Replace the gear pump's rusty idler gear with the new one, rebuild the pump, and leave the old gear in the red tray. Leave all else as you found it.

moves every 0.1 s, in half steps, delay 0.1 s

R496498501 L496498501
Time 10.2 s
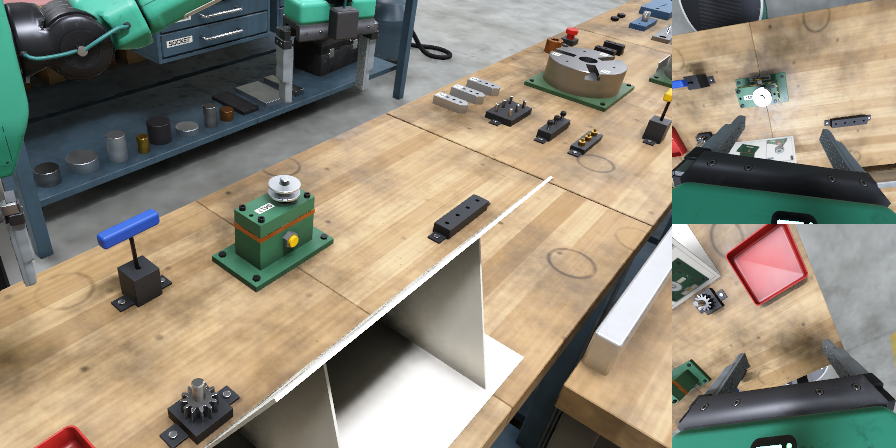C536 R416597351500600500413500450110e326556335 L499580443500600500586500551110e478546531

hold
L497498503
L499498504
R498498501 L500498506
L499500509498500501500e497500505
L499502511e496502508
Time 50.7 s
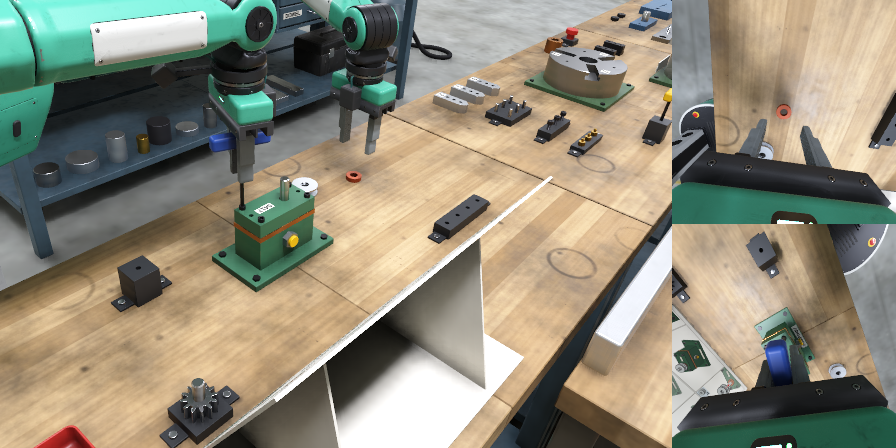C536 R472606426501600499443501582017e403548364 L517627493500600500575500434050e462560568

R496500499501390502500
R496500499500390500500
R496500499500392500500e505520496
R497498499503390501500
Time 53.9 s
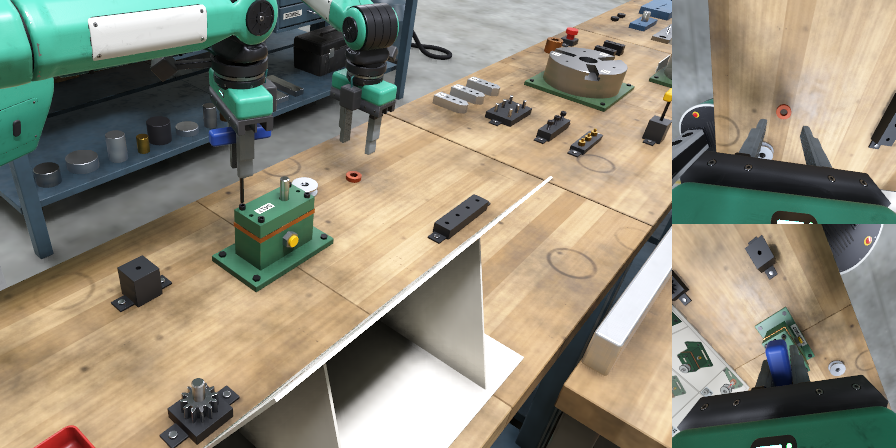C536 R472604426501600500463500593017e403546364 L517627493500600500575500434050e462560568

R497496499500610500500e495470518
R496498499500610500500
R496498499500610500500
R497498499500608500500
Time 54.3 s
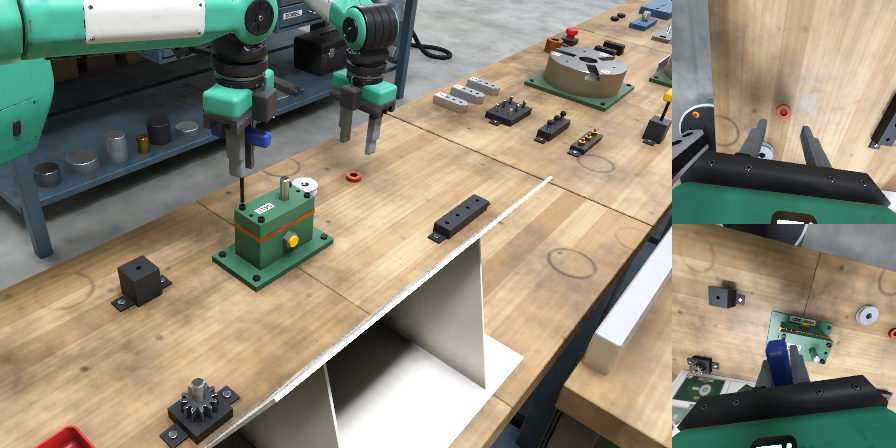C536 R472604426501600500543500591017e401540367 L517627493500600500575500434050e462560568

R499498498500608500500
R497498499500610500500
R496498499500610500500
R496496499500606500500
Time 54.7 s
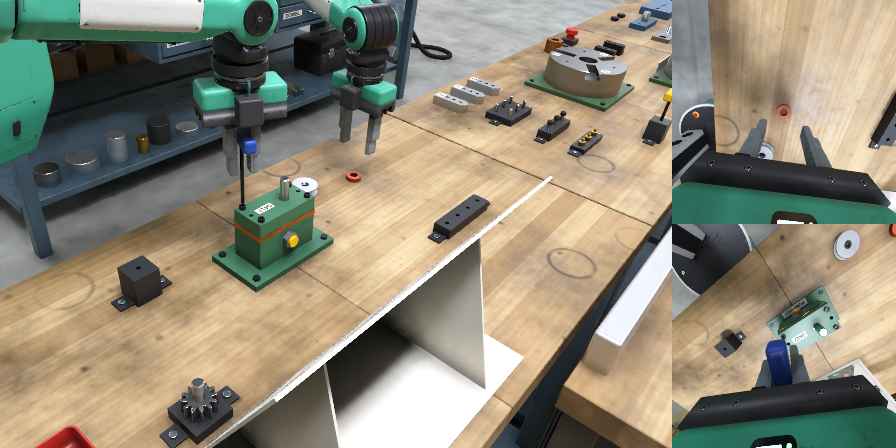C536 R472604426501600500595499532017e399534370 L517627493500600500575500434050e462560568

R497500499500592500500
R497502497500572500500
R497506497500540500500
R496506499500514500500
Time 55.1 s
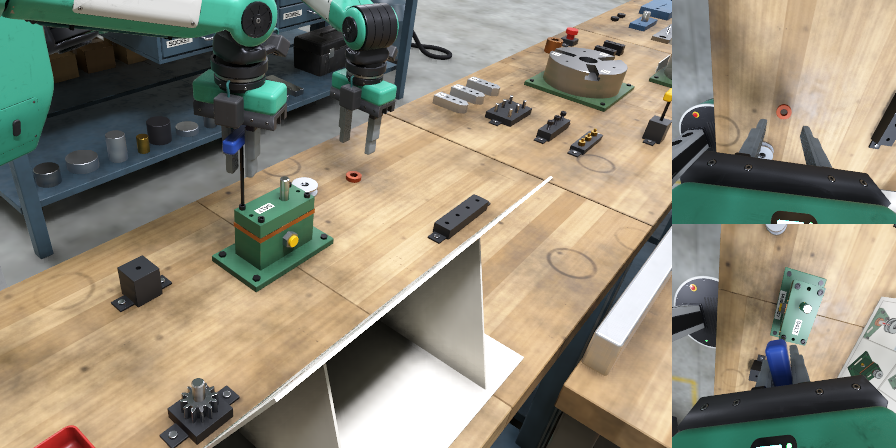C536 R472604426501600500594499466017e398529374 L517627493500600500575500434050e462560568

R496506501
R497506499
hold
hold
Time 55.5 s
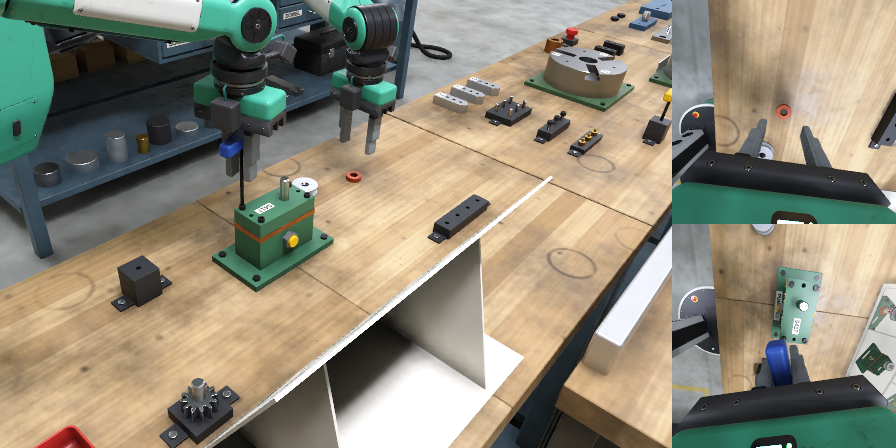C536 R472606426500600500592500460017e398529374 L517627493500600500575500434050e462560567

R497500499500474500500
R497500499500444500500
R497500499500416500500e511524488
R497500499500398500500
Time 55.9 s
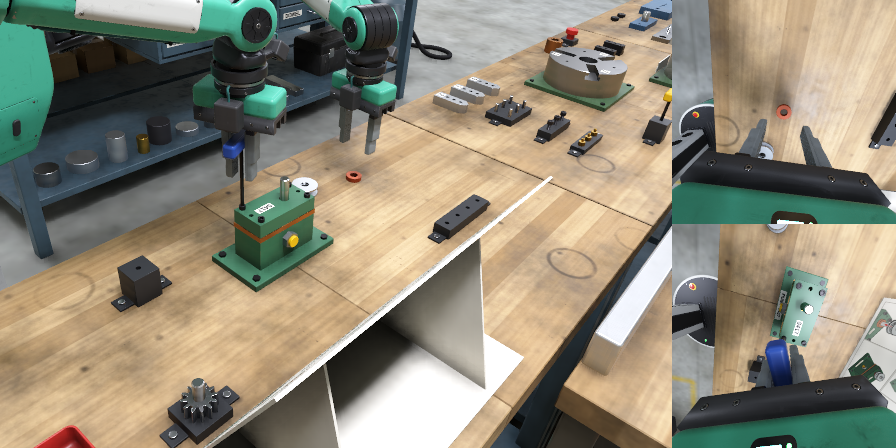C536 R472606426500600500598500478017e398531373 L517627493500600500575500434050e462560567

R497500499500390500500
R497500499502390499500
R497500499502388499500
R496500501502388499500
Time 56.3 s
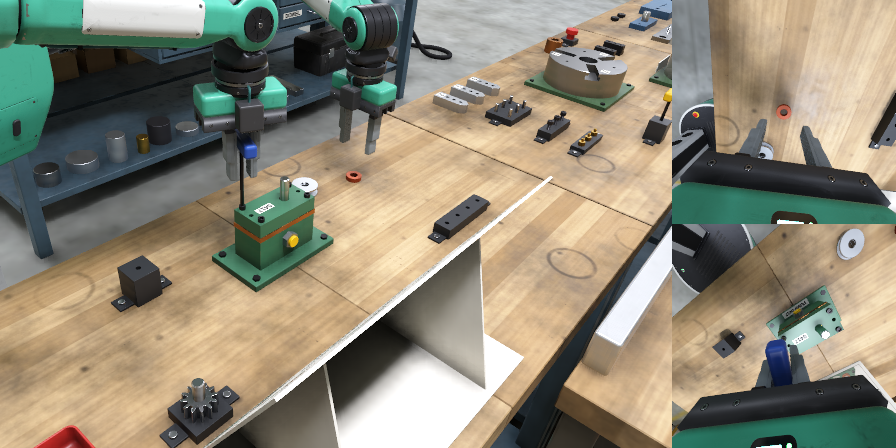C536 R472606426500600500585500552017e400537369 L517627493500600500575500434050e462560568

R496500501500390500500
R496500501500388500500
R496500499502388499500e510528491
R496500499502390499500
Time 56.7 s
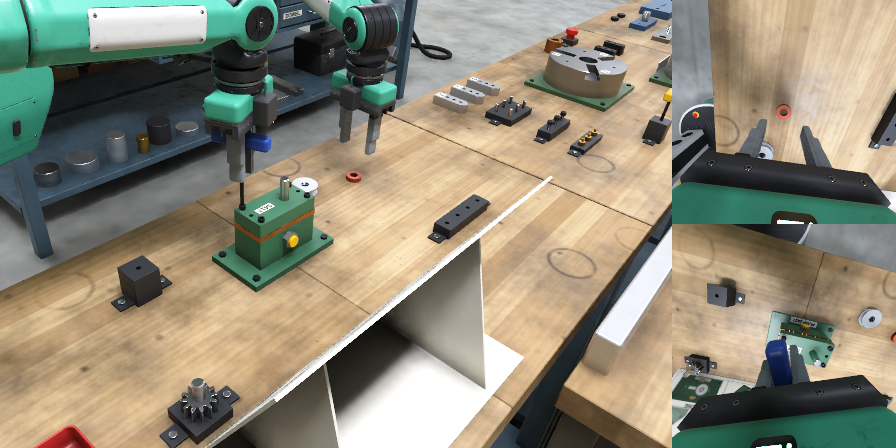C536 R472606426501600499521501598017e402543366 L517627493500600500575500434050e462560568

R496500499502390499500
R496500499501390502500
R496500499501390502500
R496500499500390500500
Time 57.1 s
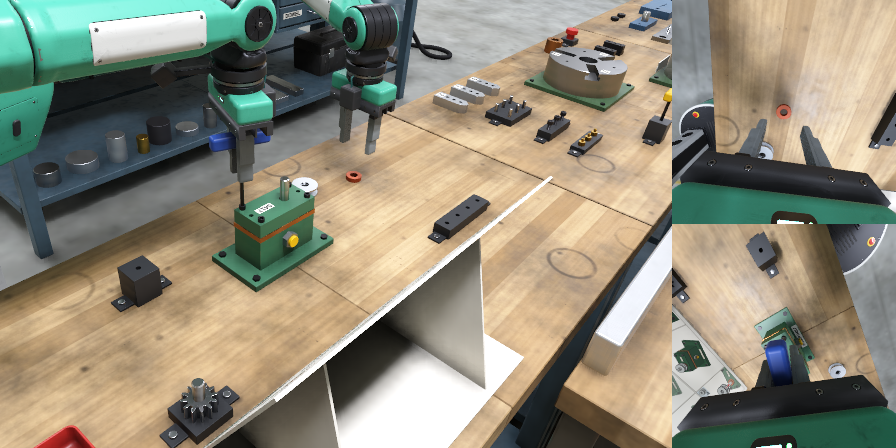C536 R472606426501600500443501582017e403548364 L517627493500600500575500434050e462560568

R496500499500390500500
R496500499500390500500e508522499
R497500499501392502500
R497500499501392502500
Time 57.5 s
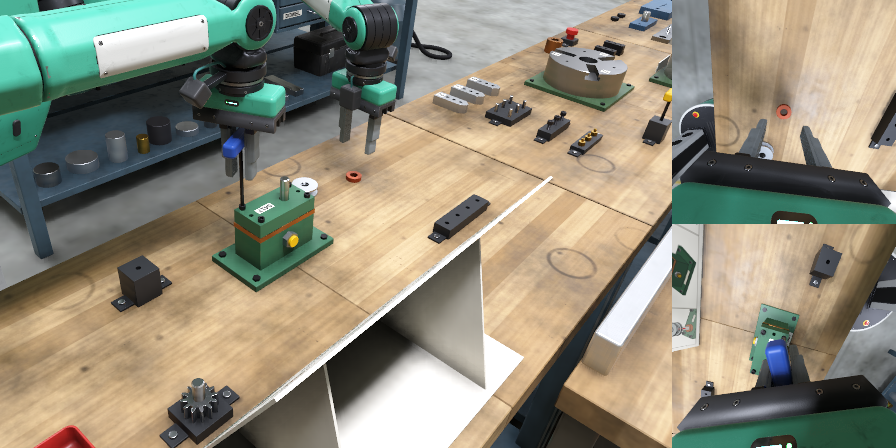C536 R472606426501600499401501515017e404553362 L517627493500600500575500434050e462560568

R497500499503390501500
R497500499502390499500
R497498499502390499500
R497498499500392500500e504514501
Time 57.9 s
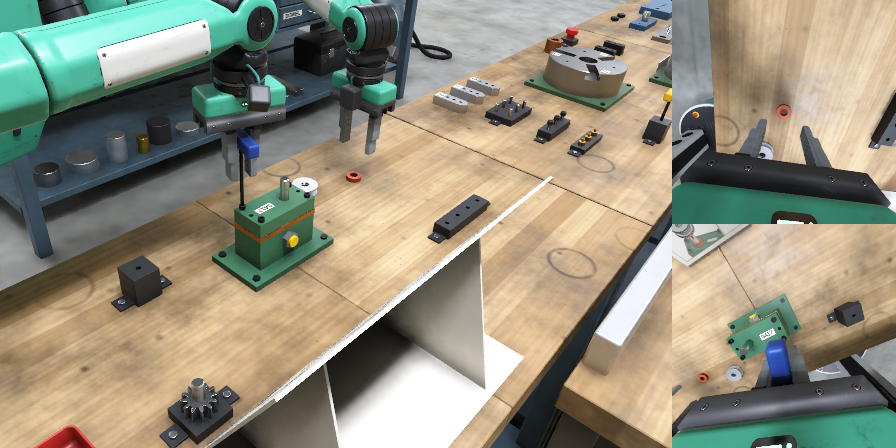C536 R472606426501600500421500439017e405557361 L517627493500600500575500434050e462560568

R497498499500390500500
R497498499500392500500
R497498499500408500500
R497498499500430500500
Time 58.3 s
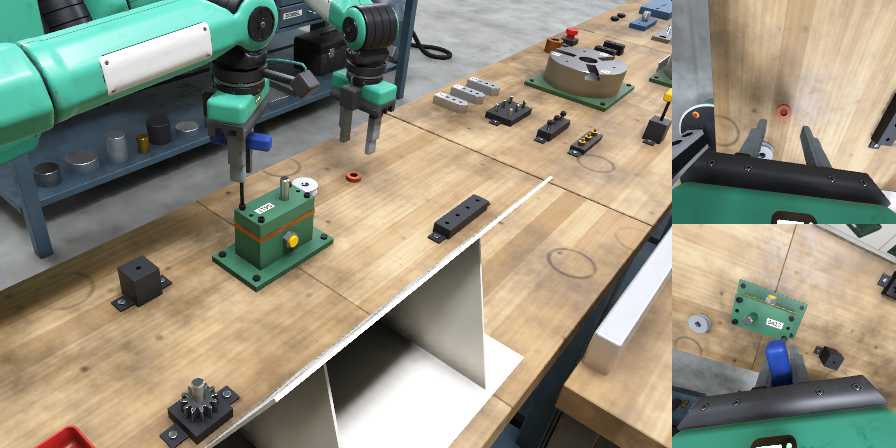C536 R472606426500600500489500401017e406560361 L517627493500600500575500434050e462560568

R497492499499460498500
R497484499499490498500
R497482499500526500500
R496490499500556500500
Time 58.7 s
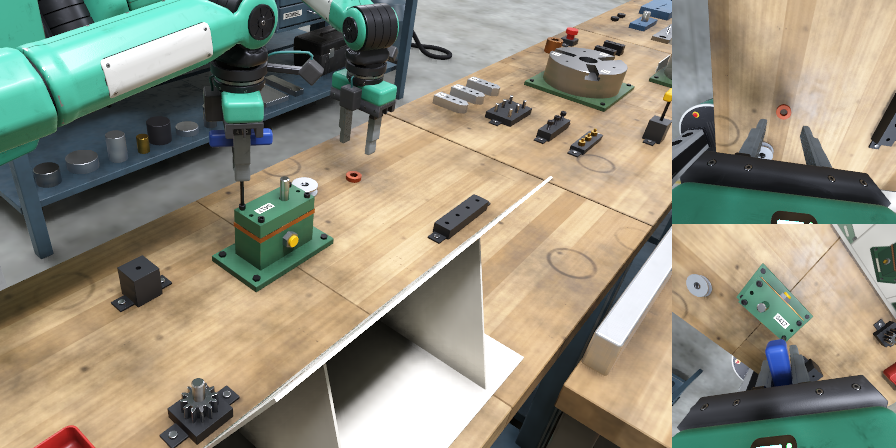C536 R472605426500600500521500402017e406561361 L517627493500600500575500434050e462560568

R496496499500582500500
R496498499502598499500e497482503
R497498499502606499500
R496496499500610500500
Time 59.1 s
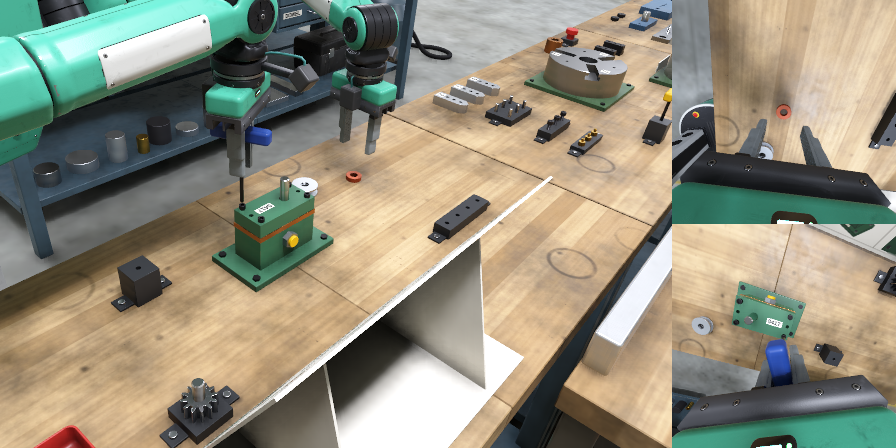C536 R472604426500600500467500406017e406558361 L517627493500600500575500434050e462560568

R496498501500610500500
R498498501500608500500
R497498499500608500500
R497498499500610500500
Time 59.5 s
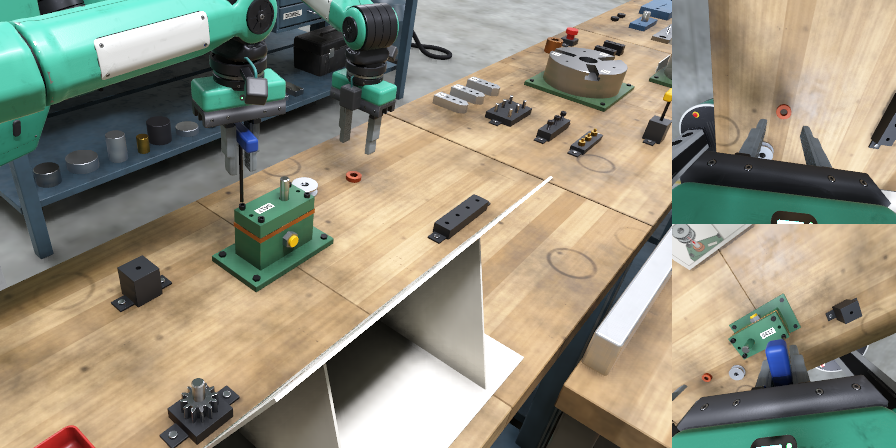C536 R472604426500600500409500459017e405554362 L517627493500600500575500434050e462560568

R496498499499610498500
R496496501500610500500
R498496501500610500500e497480509
R499498498500608500500
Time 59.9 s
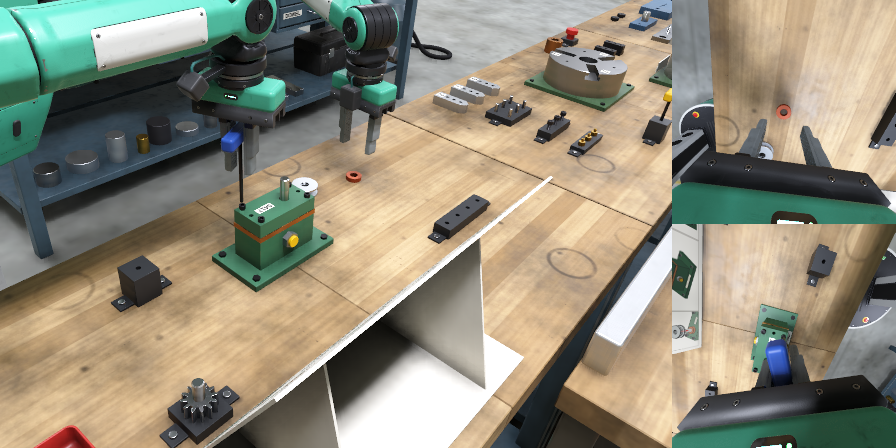C536 R472603426500600500408500538017e404551363 L517627493500600500575500434050e462560568

R497498499500610500500
R496498499500610500500e495476512
R497498499499610498500
R498498501499610498500
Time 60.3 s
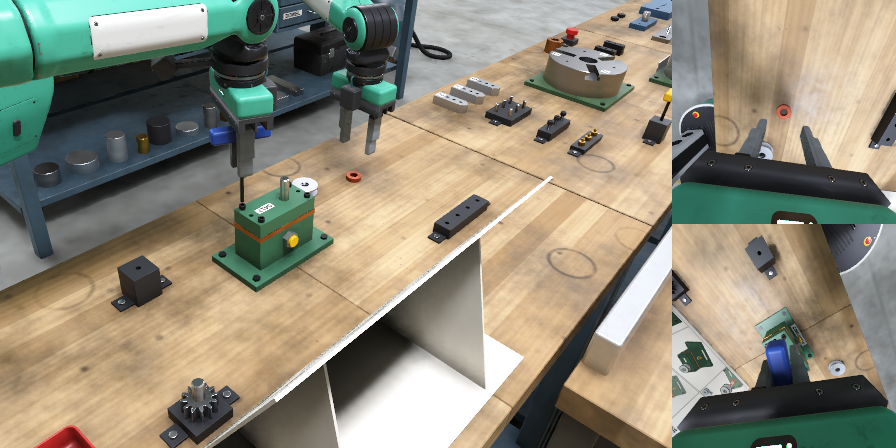C536 R472603426500600500463500593017e403546364 L517627493500600500575500434050e462560568

R497498499500608500500
R497498499500610500500
R497496499500610500500
R497496499500608500500e494472521
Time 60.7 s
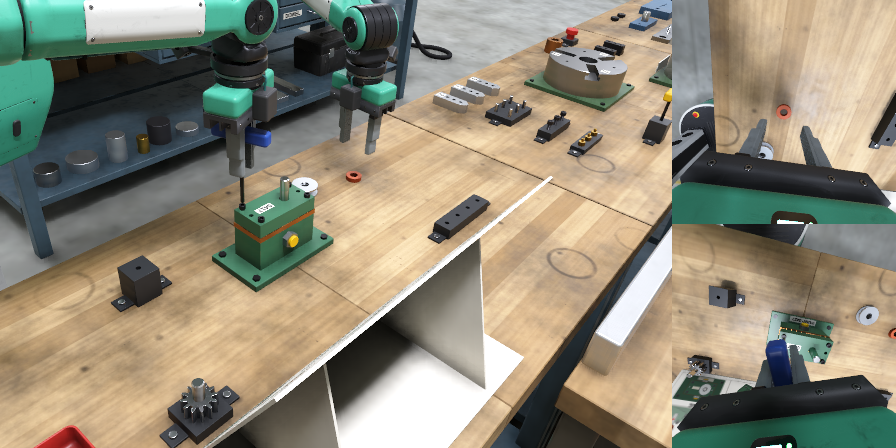C536 R472604426501600500543500590017e401540367 L517627493500600500575500434050e462560568

R497498499500610500500
R496498499500610500500
R496498499500608500500
R497498497500606500500
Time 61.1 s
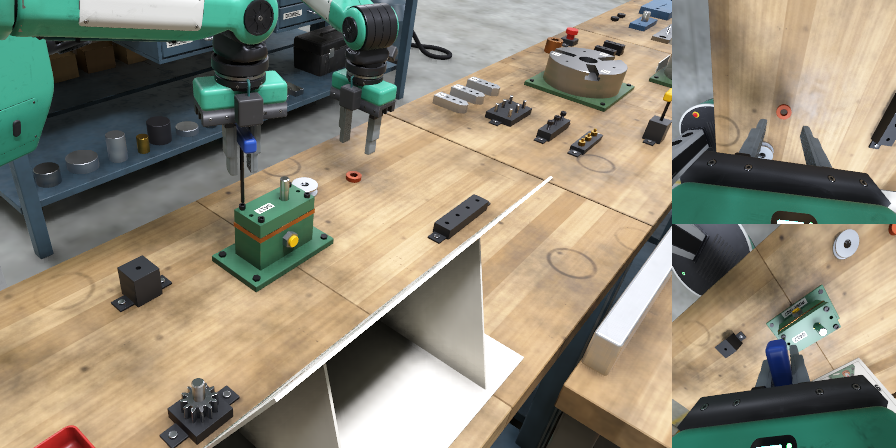C536 R472603426500600500595500532017e399534371 L517627493500600500575500434050e462560568

R497500497500592500500
R497502499500572500500
R496504499500540500500
R496506499500514500500
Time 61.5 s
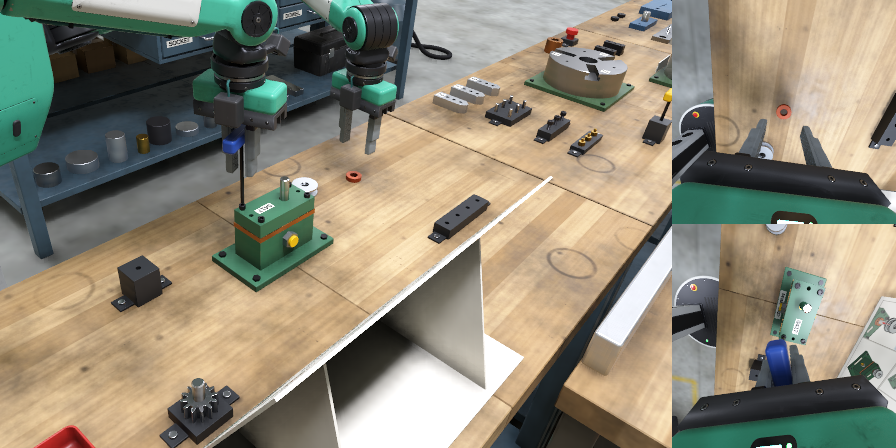C536 R472604426500600500594500466017e397529374 L517627493500600500575500434050e462560568

R497506499
R497506499
hold
hold
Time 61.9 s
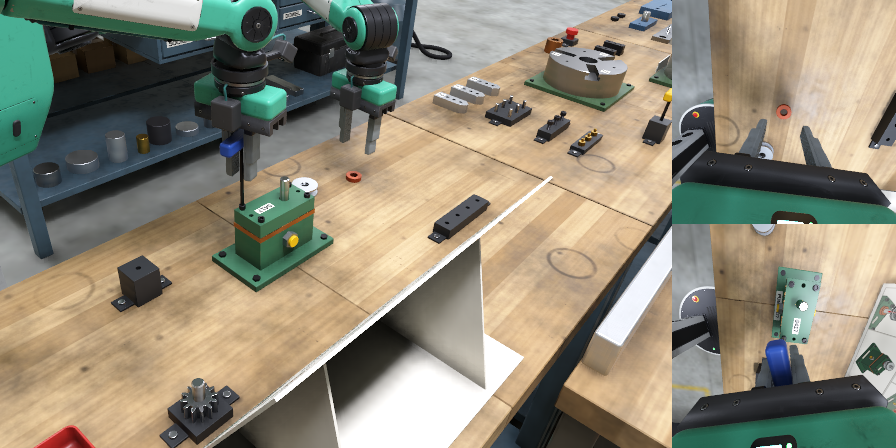C536 R472605426500600500592500460017e398529375 L517627493500600500575500434050e462560568

R497500499500472500500
R497500499500442500500
R497500499500418500500
R497500499500400500500
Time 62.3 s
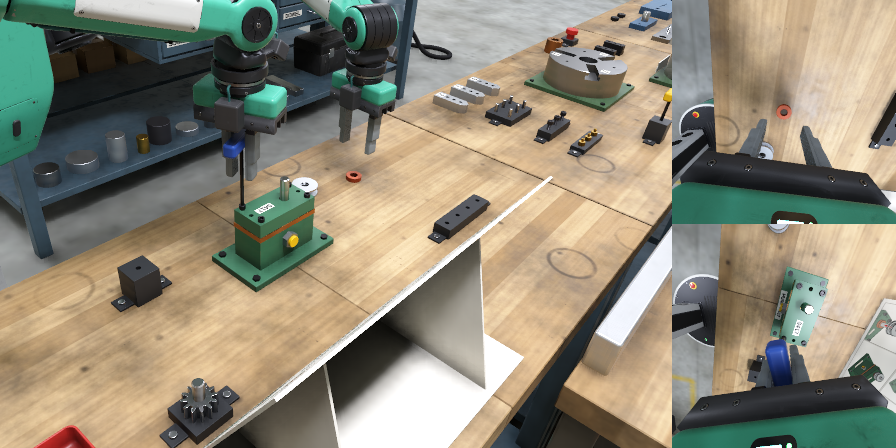C536 R472605426500600500598500479017e398531373 L517627493500600500575500434050e462560567

R497500499500392500500e512530484
R497500499502390499500
R497500499502388499500
R496500501500388500500
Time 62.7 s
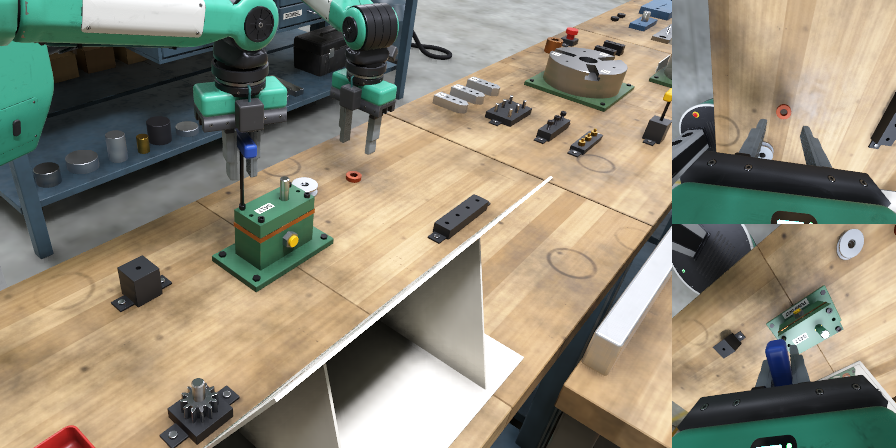C536 R472605426500600500586500552017e400536369 L517627493500600500575500434050e462560567

R496500501500388500500
R496500499502388499500
R496500499502390499500
R496500499502390499500e508526491
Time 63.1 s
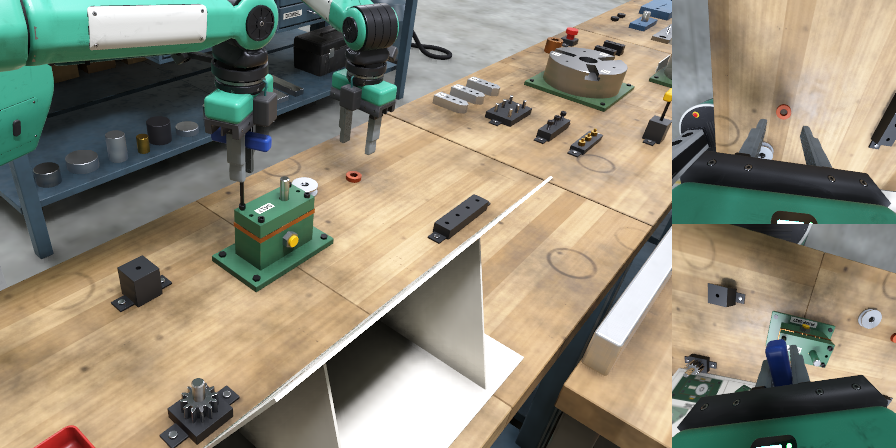C536 R472605426500600499521501598017e402543366 L517627493500600500575500434050e462560568

R496500499500390500500
R496500499500390500500
R496500499501390502500
R496500499501390502500
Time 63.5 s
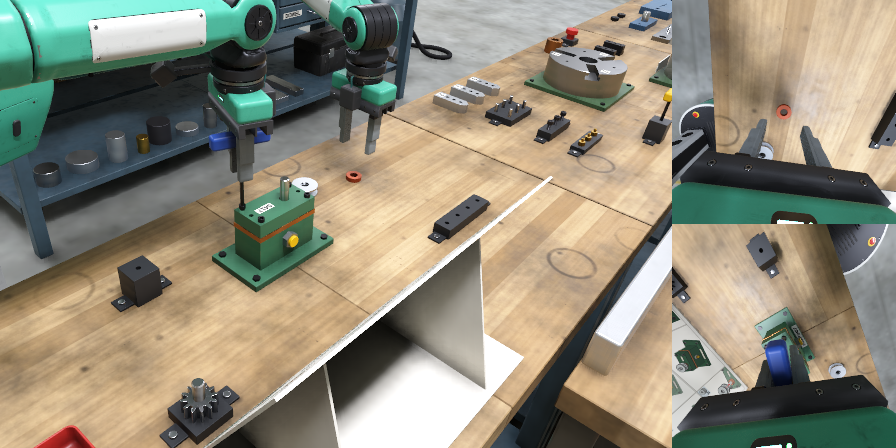C536 R472605426501600499443501582017e403547364 L517627493500600500575500434050e462560568

R496500499500390500500
R496500499500388500500
R496500499501388502500
R497498499501390502500e506520498
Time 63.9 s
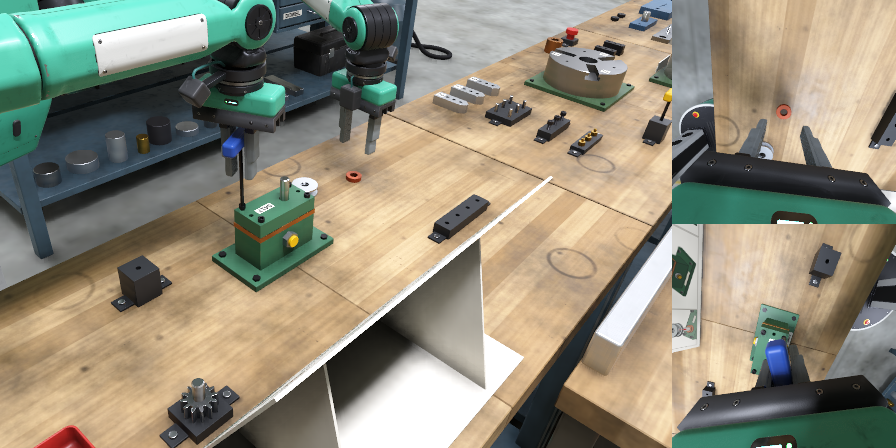C536 R472605426501600499401501516017e404553362 L517627493500600500575500434050e462560568

R497498499501392502500
R497498499500390500500
R497498499502390499500
R497498499502390499500
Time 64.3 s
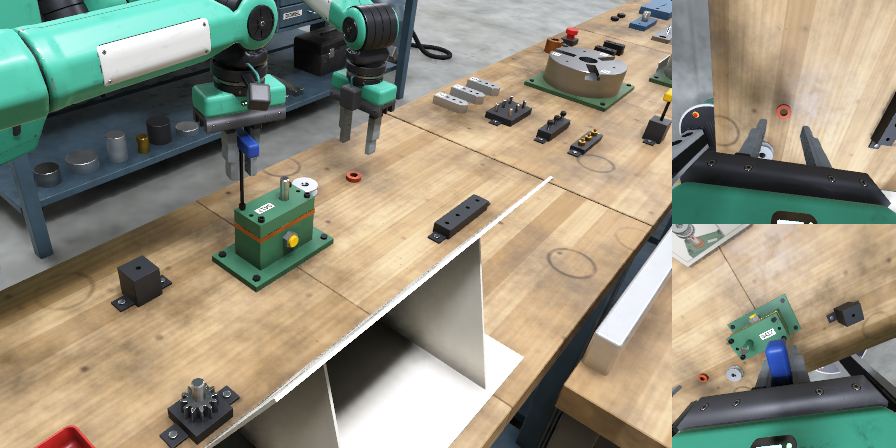C536 R472605426501600499421500439017e405557362 L517627493500600500575500434050e462560568

R497498499500392500500
R497498499500396500500
R497498499500408500500e503508503
R497498499500428500500
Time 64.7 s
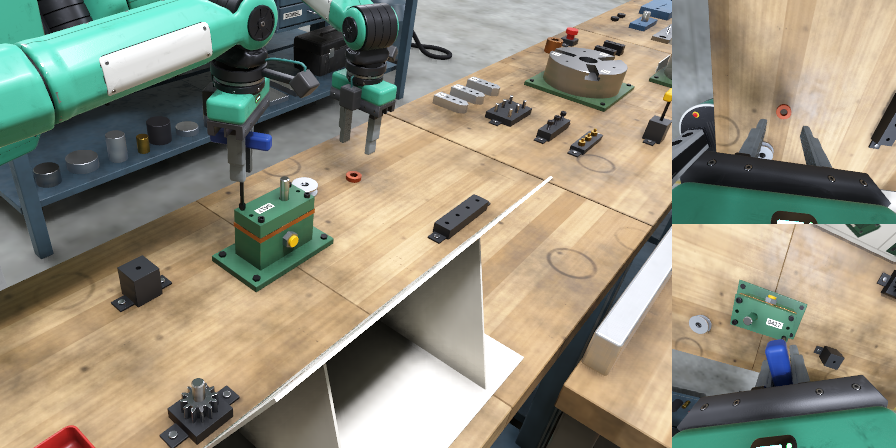C536 R472605426500600500488500401017e406561361 L517627493500600500575500434050e462560568

R497492499499460498500
R497484499499492498500
R497482499500526500500
R496490499500554500500
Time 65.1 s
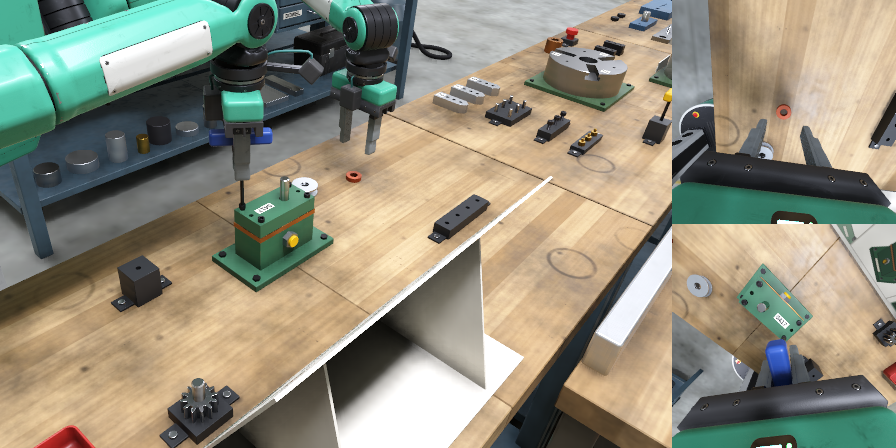C536 R472604426501600500521500402017e406560361 L517627493500600500575500434050e462560568

R496496499500580500500
R496498499500600500500
R496498501502608499500
R498498501502610499500
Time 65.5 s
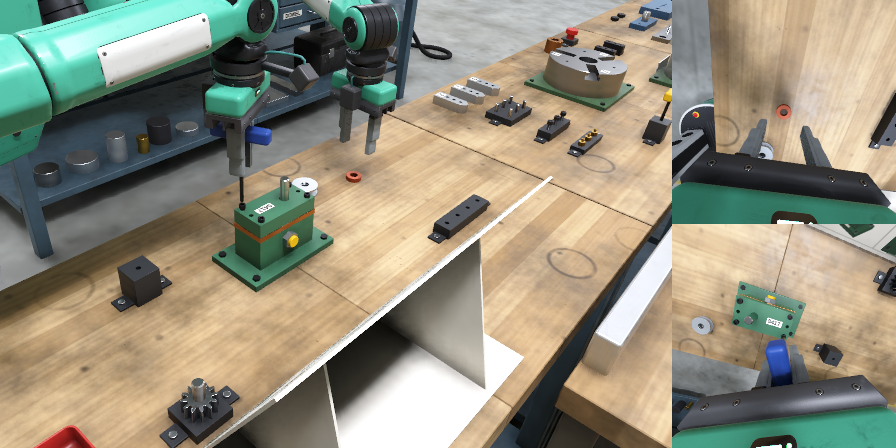C536 R472603426500600500467500406017e406558362 L517627493500600500575500434050e462560568

R497498499500610500500e497482505
R496498499500610500500
R496496499500610500500
R497498499500610500500
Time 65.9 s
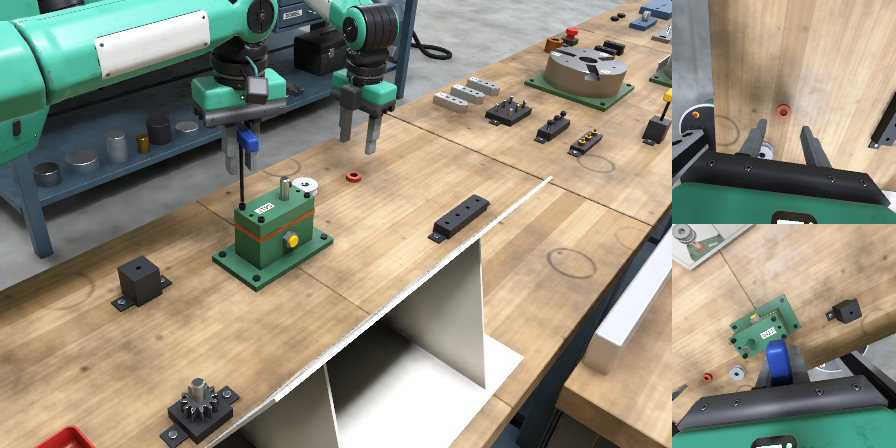C536 R472603426500600500409500459017e405554362 L517627493500600500575500434050e462560568

R497498499500610500500
R498498501500610500500e497478511
R498496501500610500500
R498496501499610498500
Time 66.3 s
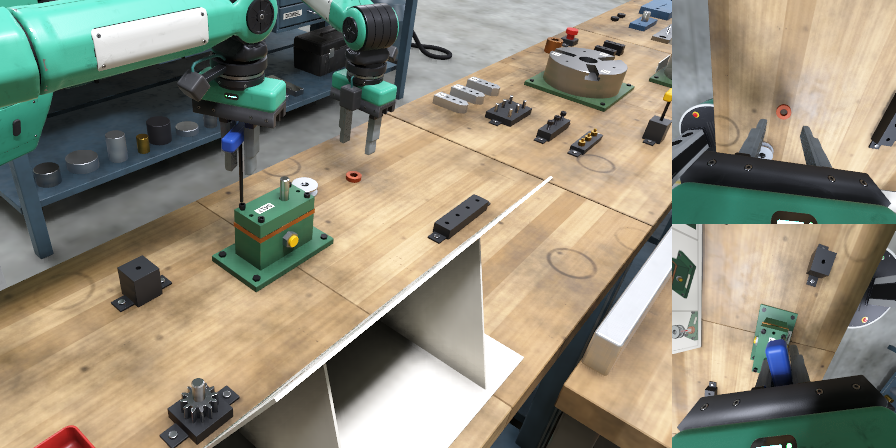C536 R472603426500600500407500538017e404550363 L517627493500600500575500434050e462560568

R496498499499610498500
R496498499500608500500
R497498499500610500500
R499498498500610500500e495474516
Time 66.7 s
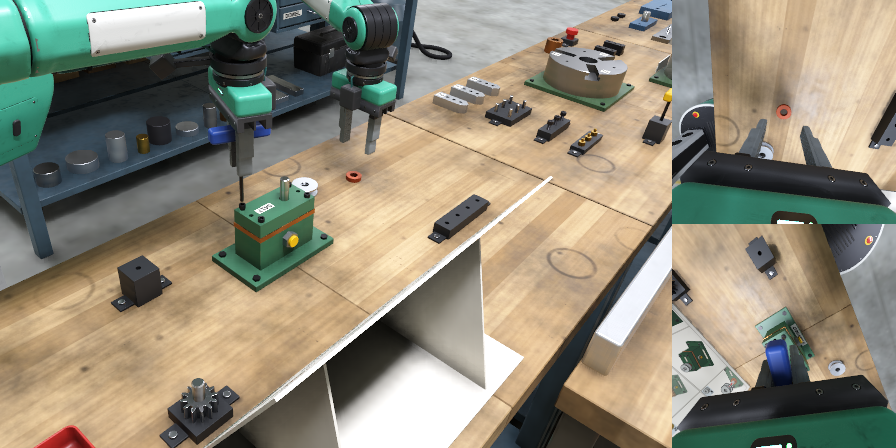C536 R472603426501600500463500593017e402545364 L517627493500600500575500434050e462560568

R497498499500610500500
R497496499500610500500
R497498499500610500500
R497498499500610500500
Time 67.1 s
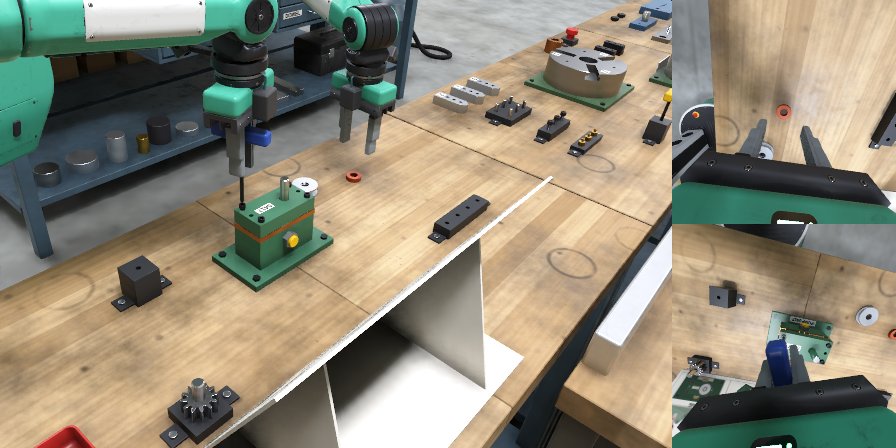C536 R472603426500600500542500591017e401539367 L517627493500600500575500434050e462560568

R496498499500608500500
R497496499500610500500
R497498497500610500500e493468525
R497498497500606500500
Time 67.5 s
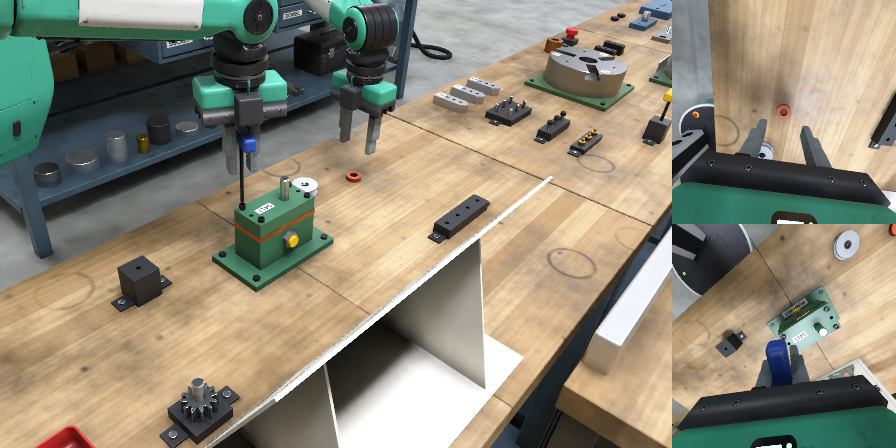C536 R472603426500600500595500532017e399534370 L517627493500600500575500434050e462560568

R496500499500592500500
R496504499500572500500
R497504499500540500500
R497504499
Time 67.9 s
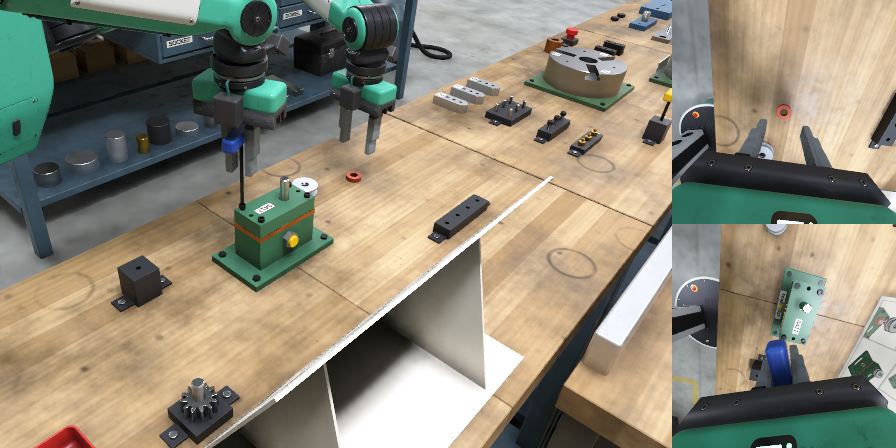C536 R472604426500600500594500466017e397527375 L517627493500600500575500434050e462560568

R497506499
R497506499
hold
hold
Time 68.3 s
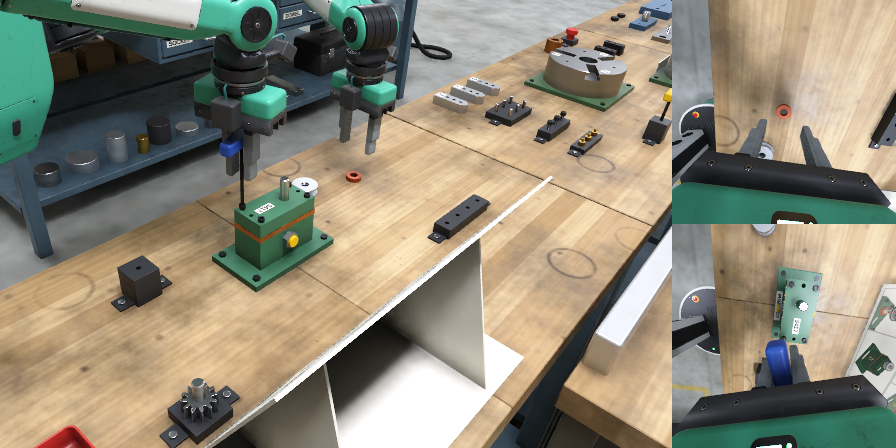C536 R472605426500600500592500460017e397528375 L517627493500600500575500434050e462560567

R497500499499474498500
R497500499499446498500
R497500499500420500500
R497500499500402500500
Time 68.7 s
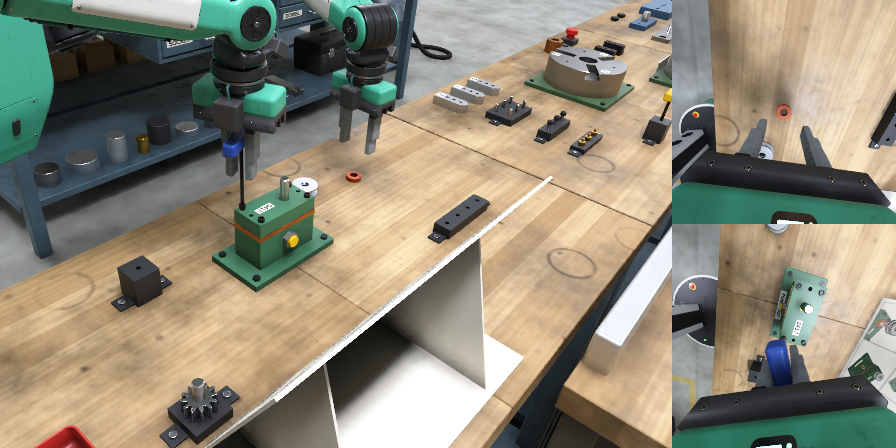C536 R472605426501600500598499478017e398529374 L517627493500600500575500434050e462560567

R497500499500394500500
R497500499500392500500
R498500501500392500500
R496500501502392499500
